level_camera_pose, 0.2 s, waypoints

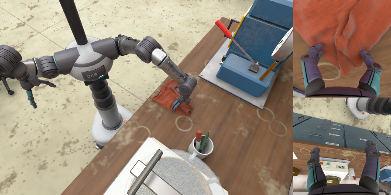R -374 513 342, 17 98 -6, 34 0 94, 83, tips 0 -50 96, 8 49 97, -8 49 97. L 180 726 424, 1 100 0, 89 -1 46, 71, tips 0 41 95, 8 -42 97, -8 -41 97. Camera 738, 1 84 55, 100 -1 0
R406628336517598494534500594083t500500500i500500500m500500500 L545682356501600500589499546071t500500500i500500500m500500500

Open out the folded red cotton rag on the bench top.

L544682356501600501589498546076t500500501i500496500m500495499
